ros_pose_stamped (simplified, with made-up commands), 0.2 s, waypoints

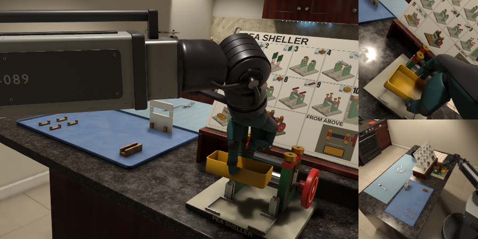R 588 -201 127, 0 2 -100, 96 29 0, 49, tips 15 14 122, 24 78 123, 7 78 123, -8 29 71, -16 29 62. Base. Camera 88 -541 381, 67 69 -29, 73 -68 7
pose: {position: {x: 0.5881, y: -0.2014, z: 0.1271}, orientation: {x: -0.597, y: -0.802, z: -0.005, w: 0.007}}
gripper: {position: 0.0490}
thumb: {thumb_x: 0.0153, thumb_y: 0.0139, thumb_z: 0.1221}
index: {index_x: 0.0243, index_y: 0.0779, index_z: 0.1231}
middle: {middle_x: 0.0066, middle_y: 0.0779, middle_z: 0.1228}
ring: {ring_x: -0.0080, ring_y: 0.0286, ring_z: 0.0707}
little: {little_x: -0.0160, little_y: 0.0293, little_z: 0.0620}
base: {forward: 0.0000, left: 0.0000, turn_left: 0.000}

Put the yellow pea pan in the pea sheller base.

pose: {position: {x: 0.5889, y: -0.2179, z: 0.0801}, orientation: {x: -0.626, y: -0.780, z: 0.000, w: 0.002}}
gripper: {position: 0.0344}
thumb: {thumb_x: 0.0161, thumb_y: 0.0281, thumb_z: 0.1195}
index: {index_x: 0.0235, index_y: 0.0698, index_z: 0.1224}
middle: {middle_x: 0.0062, middle_y: 0.0694, middle_z: 0.1210}
ring: {ring_x: -0.0082, ring_y: 0.0285, ring_z: 0.0684}
little: {little_x: -0.0153, little_y: 0.0299, little_z: 0.0637}
